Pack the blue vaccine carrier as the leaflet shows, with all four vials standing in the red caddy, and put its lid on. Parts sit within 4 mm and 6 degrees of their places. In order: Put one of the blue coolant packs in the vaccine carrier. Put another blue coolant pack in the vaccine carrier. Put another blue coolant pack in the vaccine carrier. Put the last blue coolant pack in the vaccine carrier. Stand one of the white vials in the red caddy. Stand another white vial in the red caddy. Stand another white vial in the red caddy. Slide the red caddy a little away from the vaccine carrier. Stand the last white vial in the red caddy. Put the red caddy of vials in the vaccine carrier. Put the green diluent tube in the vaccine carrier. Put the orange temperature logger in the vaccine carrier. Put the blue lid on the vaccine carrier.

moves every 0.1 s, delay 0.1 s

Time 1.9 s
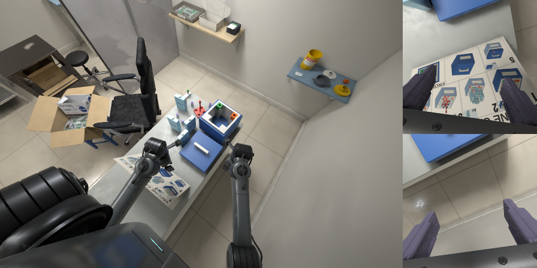C565 R542698296498600503578499562094e533645204 L457688297502600501539500408094e413644218

hold
B499502498
B498506492
B495513483
B493520475
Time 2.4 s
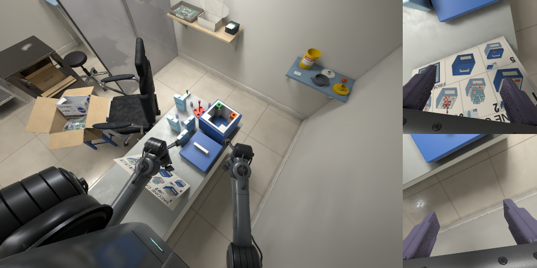C565 R543698298498600503578499563094e535645207 L458689299502600501540500408094e415644218

B490526467
B488532460
B487538453
B486544446
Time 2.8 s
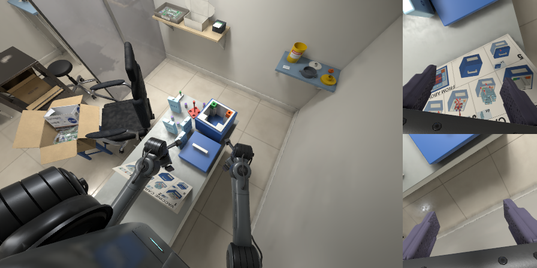C566 R538702292498600503580500560094e527649201 L453693296502600501537500407094e407648217

B484548440
B482552434
B482556430
B481560426
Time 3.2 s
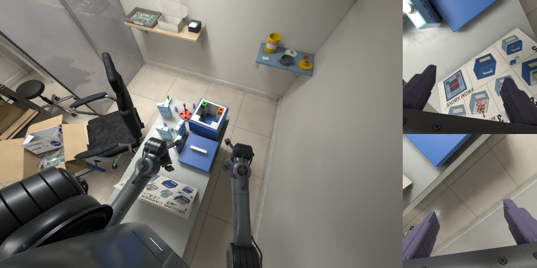C565 R538696295498600503580500561094e529643205 L452686299502600501537500407094e410642218

B481562423
B480564420
B480565419
B479566418
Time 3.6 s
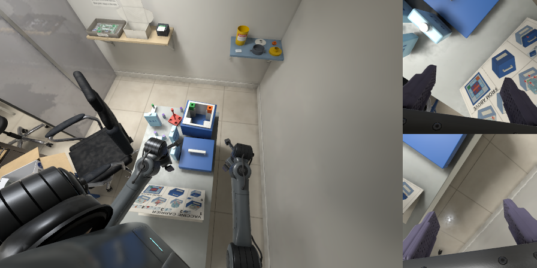C565 R540699299498600503580499560094e532646209 L455690303502600501536500407094e412645222

B480566419
B480565420
B480563421
B481560424
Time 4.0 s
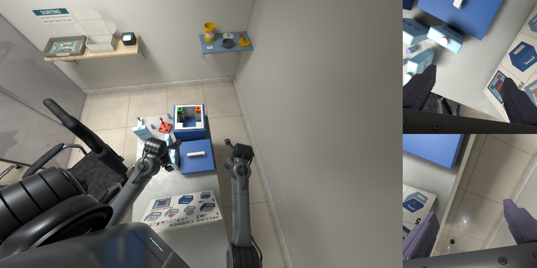C566 R542699296498600503580499560094e534647205 L457690299502600501537500407094e415646218

B482558428
B482555432
B483550437
B485545443
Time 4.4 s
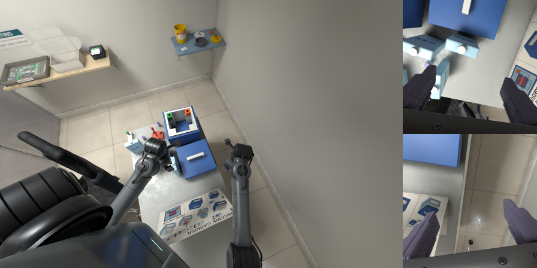C565 R545694297498600503580500560094e537641206 L460685301502600501537500407094e417640220

B486540449
B488535455
B490530463
B492524471
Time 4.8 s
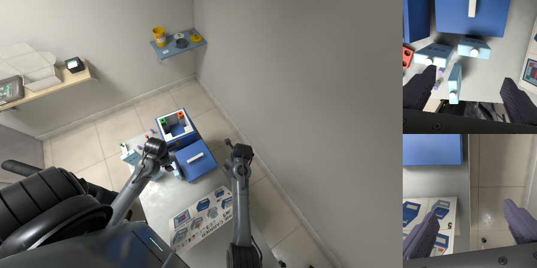C565 R539700297498600503579499561094e528648206 L453691300502600501538500407094e409647221

B493517479
B496510487
B498504494
hold
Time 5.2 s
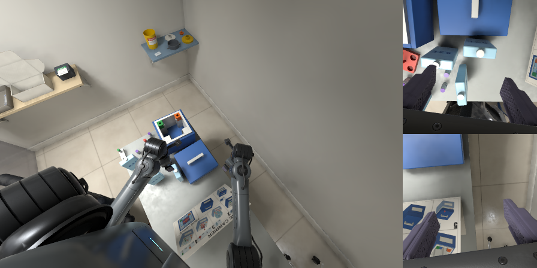C565 R539699298498600503578500562094e530646206 L454690299502600501539500408094e411645220

hold
hold
hold
hold
L501500501500502500500
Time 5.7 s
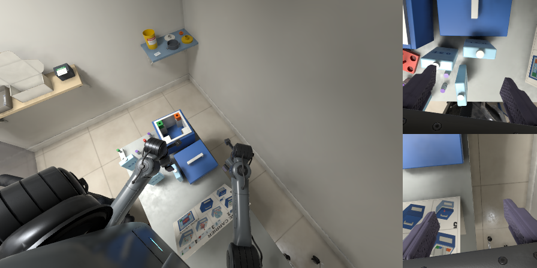C565 R539699298498600503578499562094e530646206 L454690299502600501539500408094e411645220

L503500502501504500500
L506499503502507500500
L508499504503510499500e495501506
L510499506504513499500e494501507
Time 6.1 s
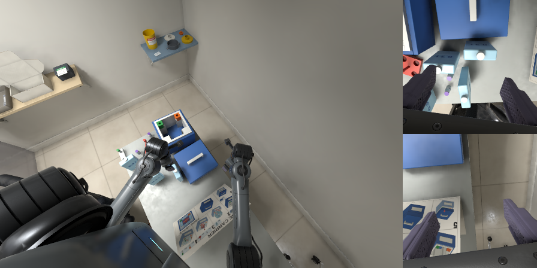C565 R539699298498600503578499562094e530646206 L456689300502600503532502405094e411645221

L512498507505516500500e494501509
L514498508505519500500e494501510
L516498507506522500500e493502511
L518498507507525500500e492502512
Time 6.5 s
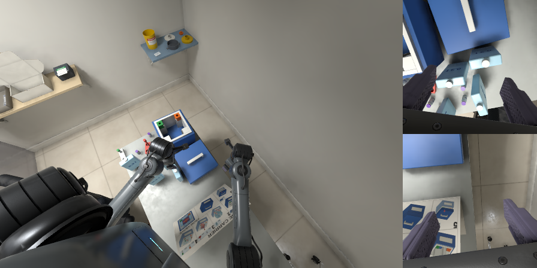C565 R539699298498600503578499562094e530646206 L462689303504599509506509401094e408646225

L519497507508527500500e491501514
L521497507508529501500e491500516
L522498505509532502500e491500517
L523498504510534503500e490500518
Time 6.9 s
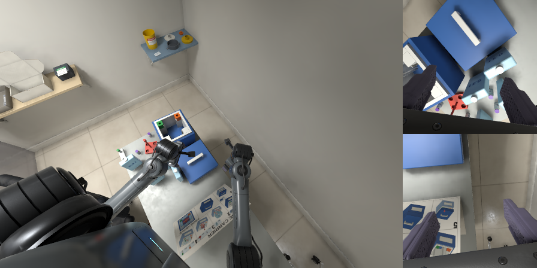C565 R539699298498600503578499562094e530646206 L470688306509598519464520409094e404646231

L523499502511536504500e489500519
L523499501511538505500e489498520
L522500498512539506500e489497521
L522501496513540506500e488496521
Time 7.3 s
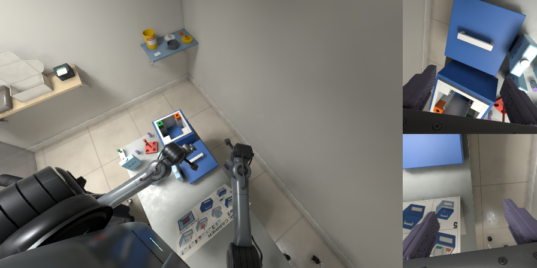C565 R539699298498600503578499562094e530646206 L480687307515595528420529447094e398646241

L520503493513542508500e487496522
L518504491514543509500e487494522
L515505490515544510500e487493523
L512507487515544511500e487491522
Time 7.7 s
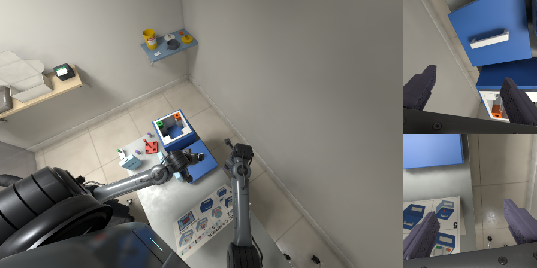C565 R539699298498600503578499562094e530646206 L489689304524591535403521512094e392644252

L508509486516544512500e487490523
L504511485516544513500e486488523
L500513484516545513500e486486524
L496514484517545514500e485485523
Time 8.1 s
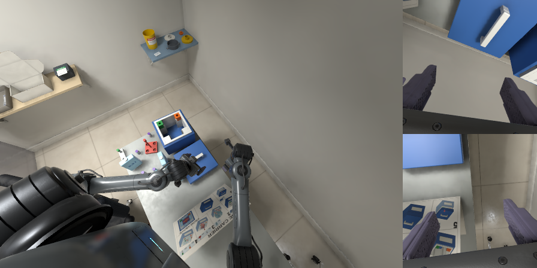C565 R539699298498600503578499562094e530646206 L492694297533587537438490578094e385638266

L491515484517544515500e487484523
L487516483517543515500e487483523
L482517485517543515500e486481523
L477517486516542515500
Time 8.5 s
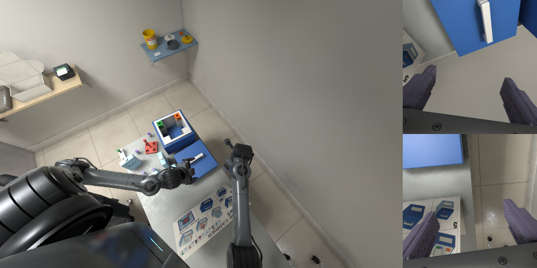C565 R539699298498600503578499562094e530646206 L487700291538585536495463593094e381632273

L474516487516541515500
L470516488516540515500
L467515489515539514500e489477519
L465514491514537514500e490476520
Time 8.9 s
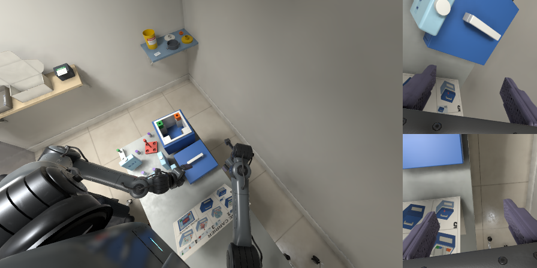C565 R539699298498600503578499562094e530646206 L473708285540586532562449559094e374620284

L463512493514536514500e491476517
L461510493513535513500e491476514
L460509494512533513500e491476513
L460507496511531512500e492476512
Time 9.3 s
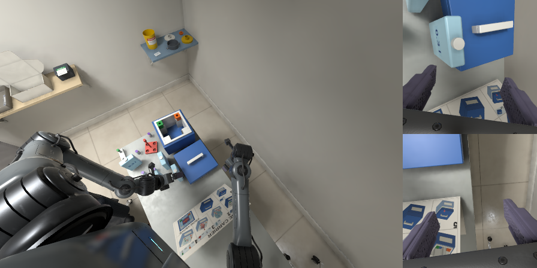C565 R539699298498600503578499562094e530646206 L456713282539588529590458507094e370610291

L461506497510529511500e493477510
L461504498510528511500e493478509
L463502498509526510500e494480507
L464501498508523509500e495481507
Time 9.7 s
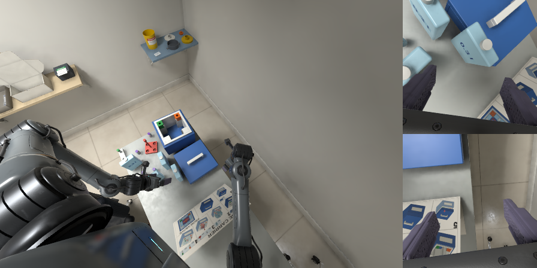C565 R539699298498600503578499562094e530646206 L441714281536589526590473467094e367602294

L466500498507522509500
L469499500506520508500
L472498499505517507500
L475498499504515506500
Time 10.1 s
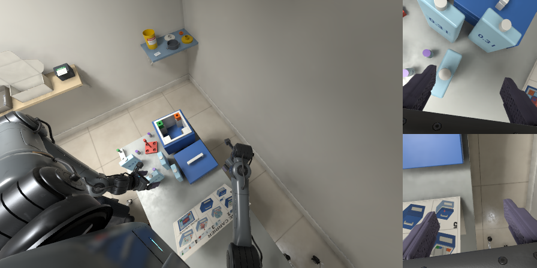C565 R539699298498600503578499562094e530646206 L425714280533591524576490436094e365592297

L478498500504513505500
L481497500503511504500
L485497499502509504500
L489498499502507503500
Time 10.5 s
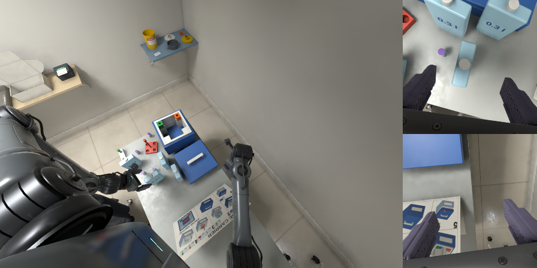C565 R539699298498600503578499562094e530646206 L417713280531592523565497424094e364588297

L493499500501504502500
L496500500500502501500
hold
hold
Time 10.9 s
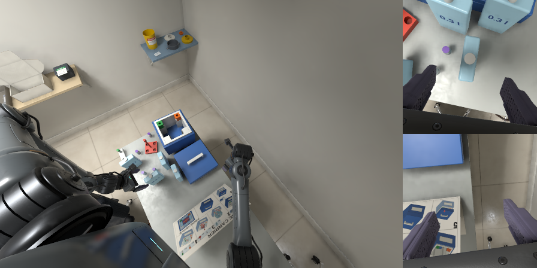C565 R539699298498600503578499562094e530646206 L414712280530593522560500420094e363586298

L503503502500500500464
L505508504
L509515507e506514502
L511521509500499500500
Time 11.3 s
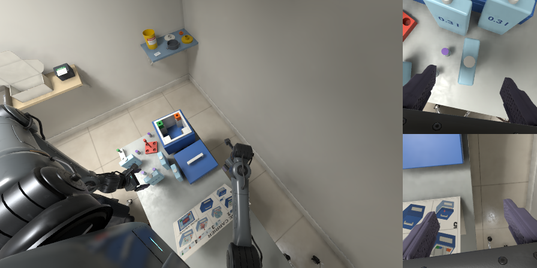C565 R539699298498600503578499562094e530646206 L416715281530593522560500420094e364588298

L512521510
L509519507
L507515506
L505513504
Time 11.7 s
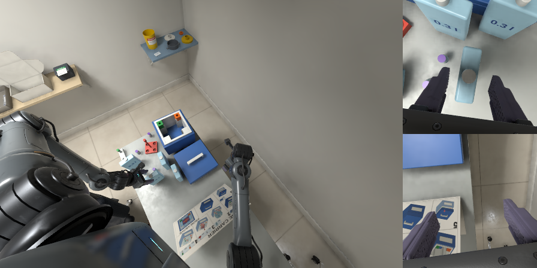C565 R539699298498600503578499562094e530646206 L420724285530593523561500421058e367595298

L502514502
L500516500
L499512499
L499507499501500500460
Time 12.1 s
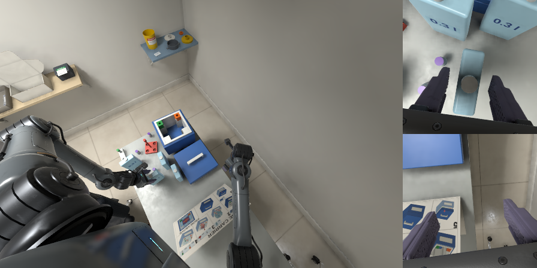C565 R539699298498600503578499562094e530646206 L421730286530593523561500421058e369601297

L500503500501500500460
L500502500500500500460
hold
hold
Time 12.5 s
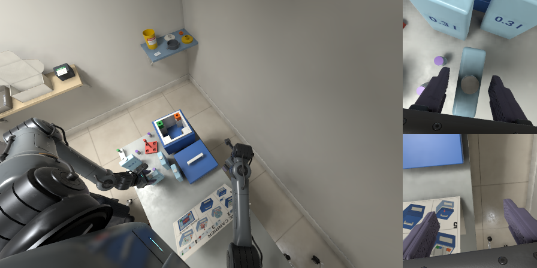C565 R539699298498600503578499562094e530646206 L421731286530593523561500421058e369602296

L500500500500500500460
L500500500500500500463
hold
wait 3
L500494500
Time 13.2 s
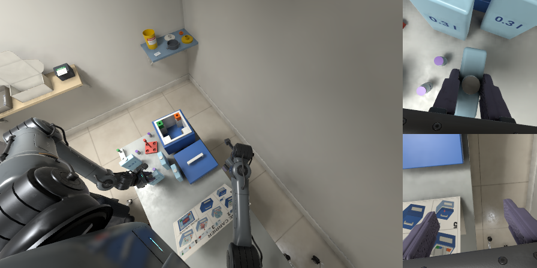C565 R539699298498600503578499562094e530646206 L421731286530593523561500421032e369602296

L500486500
L500473501
L500460501499501500500
L499452500
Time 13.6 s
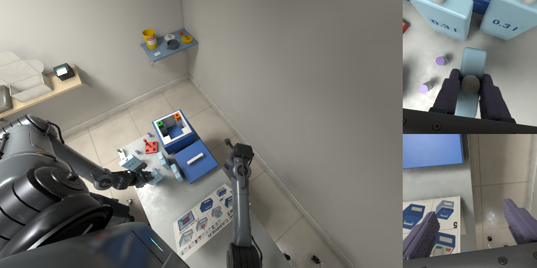C565 R539699298498600503578499562094e530646206 L421725286530593523561500421032e367598298

L500448501500501499500
L501447500501502499500
L502447503501502500500
L505452510500502500500
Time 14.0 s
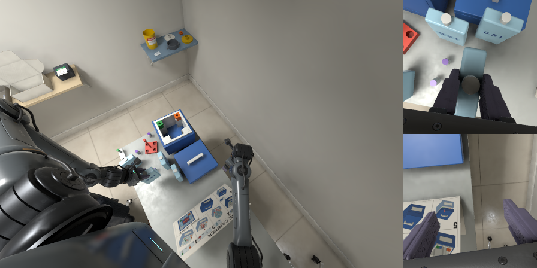C565 R539699298498600503578499562094e530646206 L421703286530593522559500419032e363578300

L510457520500503499500
L515465531
L519472538500502500500
L522480544500503500500
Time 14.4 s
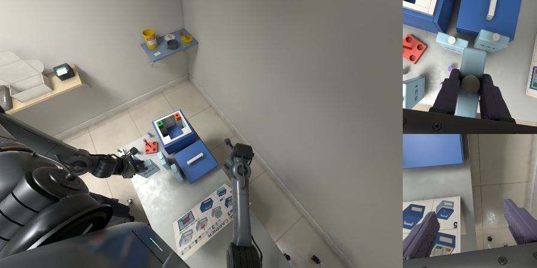C565 R539699298498600503578499562094e530646206 L425685294531593521556500417032e363557300

L523485547
L523490547501502500500
L523493547501502500500
L523497548501502499500
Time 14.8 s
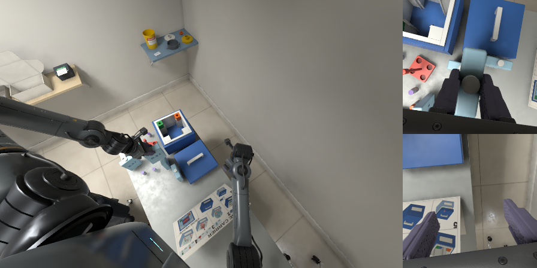C565 R539699298498600503578499562094e530646206 L435678313531593519553500415032e364554300

L524499548501502499500
L524501547501502500500
L523503548501502500500
L522505546501502500500
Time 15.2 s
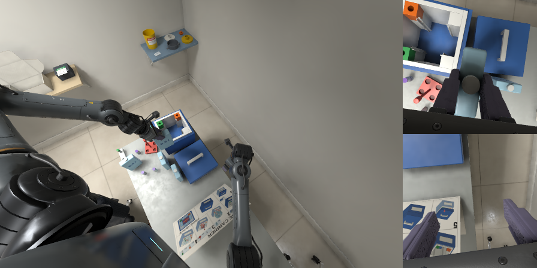C565 R539699298498600503578499562094e530646206 L445678334532593519551500414032e366567304

L520507541
L517508533501501499500e517528511
L512509524e515520509
L506509514e511514506
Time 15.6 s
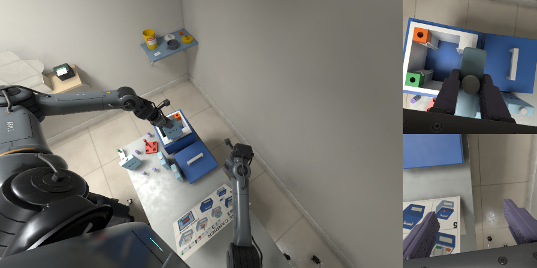C565 R539699298498600503578499562094e530646206 L454681352533593518549500413032e372582309

L502509505500500500500e505509502
Le502503501
L499500500
hold
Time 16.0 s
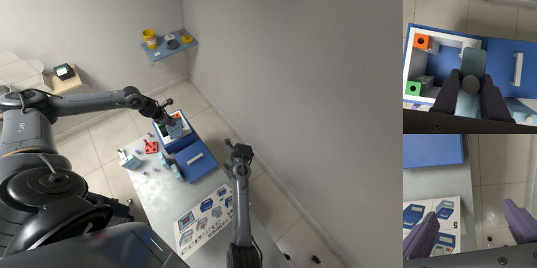C565 R539699298498600503578499562094e530646206 L456685356533593518548500412032e375587310

hold
L499503500
L499508500
L499517500
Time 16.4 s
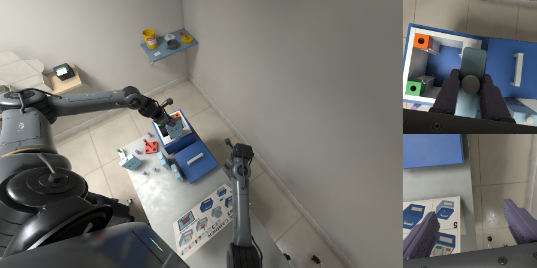C565 R539699298498600503578499562094e530646206 L456685356533593518548500412032e375587310

L500526500
L500535500
L500541500
L500543499
